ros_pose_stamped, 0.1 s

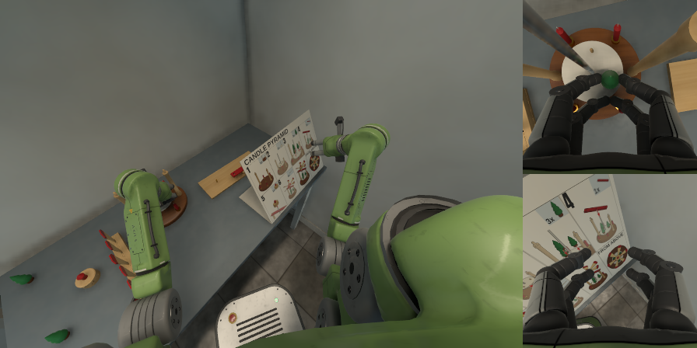R 517 -412 215, 70 -13 -71, -18 -98 0, 51, tips 18 -34 147, 18 34 147, -18 34 147, -18 -34 147. L 566 229 87, 45 12 -88, 26 -97 0, 21, tips 18 18 147, 18 -18 147, -18 -6 143, -18 8 143. Base. Camera 105 -24 679, 60 -20 -78, -31 -95 0
right_pose: {position: {x: 0.5169, y: -0.4119, z: 0.2146}, orientation: {x: 0.920, y: -0.081, z: 0.382, w: 0.036}}
right_gripper: {position: 0.0515}
right_thumb: {thumb_x: 0.0184, thumb_y: -0.0337, thumb_z: 0.1465}
right_index: {index_x: 0.0184, index_y: 0.0338, index_z: 0.1468}
right_middle: {middle_x: -0.0184, middle_y: 0.0338, middle_z: 0.1468}
right_ring: {ring_x: -0.0184, ring_y: -0.0337, ring_z: 0.1468}
left_pose: {position: {x: 0.5658, y: 0.2294, z: 0.0867}, orientation: {x: -0.963, y: -0.125, z: -0.238, w: 0.031}}
left_gripper: {position: 0.0206}
left_thumb: {thumb_x: 0.0185, thumb_y: 0.0182, thumb_z: 0.1469}
left_index: {index_x: 0.0184, index_y: -0.0184, index_z: 0.1467}
left_middle: {middle_x: -0.0184, middle_y: -0.0061, middle_z: 0.1434}
left_ring: {ring_x: -0.0184, ring_y: 0.0076, ring_z: 0.1432}
base: {forward: 0.0000, left: 0.0000, turn_left: 0.000}

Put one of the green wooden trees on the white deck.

right_pose: {position: {x: 0.5169, y: -0.4120, z: 0.2146}, orientation: {x: 0.920, y: -0.081, z: 0.382, w: 0.036}}
right_gripper: {position: 0.0517}
right_thumb: {thumb_x: 0.0184, thumb_y: -0.0335, thumb_z: 0.1466}
right_index: {index_x: 0.0184, index_y: 0.0341, index_z: 0.1469}
right_middle: {middle_x: -0.0184, middle_y: 0.0341, middle_z: 0.1469}
right_ring: {ring_x: -0.0184, ring_y: -0.0341, ring_z: 0.1469}
left_pose: {position: {x: 0.5653, y: 0.2294, z: 0.0813}, orientation: {x: -0.963, y: -0.125, z: -0.238, w: 0.031}}
left_gripper: {position: 0.0057}
left_thumb: {thumb_x: 0.0184, thumb_y: 0.0095, thumb_z: 0.1439}
left_index: {index_x: 0.0184, index_y: -0.0045, index_z: 0.1419}
left_middle: {middle_x: -0.0184, middle_y: -0.0049, middle_z: 0.1430}
left_ring: {ring_x: -0.0184, ring_y: 0.0063, ring_z: 0.1428}
base: {forward: 0.0001, left: -0.0001, turn_left: 0.000}
